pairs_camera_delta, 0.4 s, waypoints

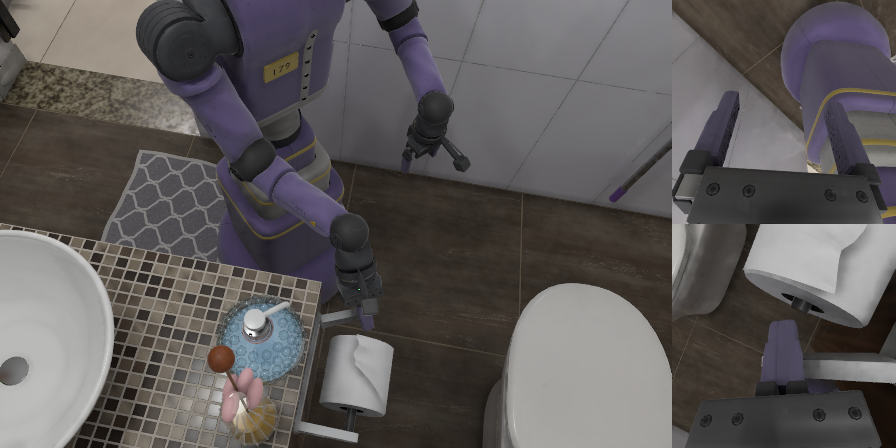R 54 172 926, 19 89 42, -94 28 -18, 0. L 184 -143 1172, -4 44 90, -82 50 -28, 68. Camera 1228, 4 -44 -90

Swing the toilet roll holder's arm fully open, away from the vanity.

R: position x=-11 y=-37 z=+21 rotation rx=+0.0 ry=+0.0 rz=-0.1 grip=+1 | L: position x=+0 y=+0 z=+0 rotation rx=+0.0 ry=+0.1 rz=+0.0
